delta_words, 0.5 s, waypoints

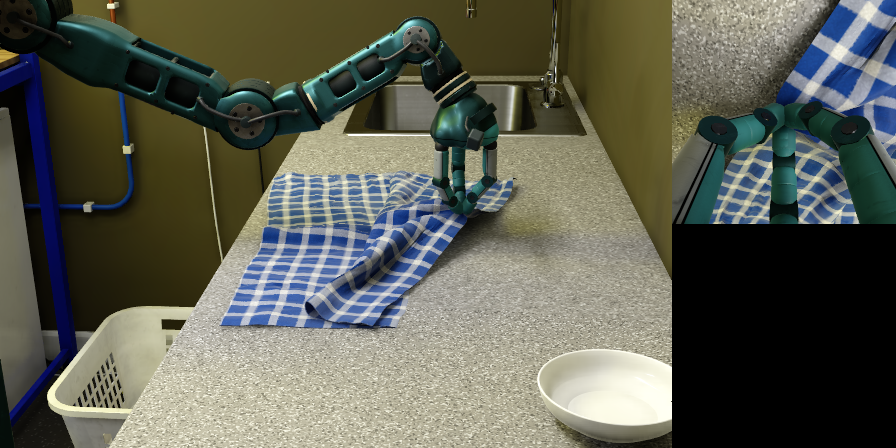R 172 459 1337, 0 100 0, -89 0 46, 0, tips 0 -6 153, 6 3 153, -11 6 153. Camera 1432, -1 34 94, 100 3 0

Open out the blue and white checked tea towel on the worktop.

R right 43 up 68 near 15 tipnear 2 ccw 5 tipright 11 close 1t500514493i485492490m516491491
